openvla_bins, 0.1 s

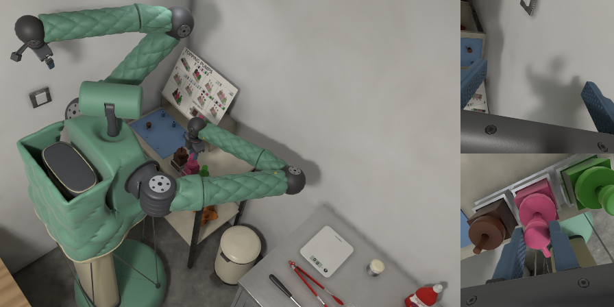R -183 8 1968, -15 63 76, 54 70 -47, 28. L -685 -364 1432, -31 9 95, -60 -79 -11, 110. Base. Camera 1713, 15 -63 -76

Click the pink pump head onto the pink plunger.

127 131 130 128 128 128 42 128 128 128 128 128 128 255 128 128 128
